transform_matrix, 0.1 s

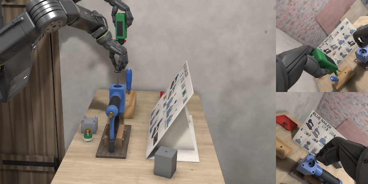R 498 87 1081, -2 9 -100, 100 1 -1, 1, tips 13 31 104, 17 41 104, 4 49 106, -10 39 103, -23 40 92. L 487 268 1216, 0 -5 -100, -99 17 0, 36, tips 12 -17 104, 18 -65 106, 3 -66 105, -10 -59 102, -23 -61 92. Base. Camera 661 -1251 1463, -6 94 -34, 100 7 2
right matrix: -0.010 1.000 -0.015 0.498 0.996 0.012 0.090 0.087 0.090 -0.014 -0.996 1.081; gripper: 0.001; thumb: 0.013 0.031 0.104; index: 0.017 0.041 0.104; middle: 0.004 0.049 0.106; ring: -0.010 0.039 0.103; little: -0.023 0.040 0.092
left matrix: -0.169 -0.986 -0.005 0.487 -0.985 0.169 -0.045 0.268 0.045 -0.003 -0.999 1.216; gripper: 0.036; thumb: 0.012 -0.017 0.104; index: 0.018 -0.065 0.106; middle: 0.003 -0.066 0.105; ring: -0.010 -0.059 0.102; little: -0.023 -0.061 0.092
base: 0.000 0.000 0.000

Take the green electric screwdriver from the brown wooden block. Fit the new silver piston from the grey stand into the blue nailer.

right matrix: -0.015 0.999 0.046 0.494 0.998 0.012 0.059 0.086 0.058 0.047 -0.997 1.084; gripper: 0.000; thumb: 0.014 0.038 0.102; index: 0.017 0.038 0.103; middle: 0.004 0.044 0.104
left matrix: -0.169 -0.986 -0.003 0.485 -0.985 0.169 -0.045 0.267 0.045 -0.005 -0.999 1.218; gripper: 0.021; thumb: 0.017 -0.055 0.088; index: 0.017 -0.041 0.099; middle: 0.003 -0.051 0.101; ring: -0.010 -0.057 0.102
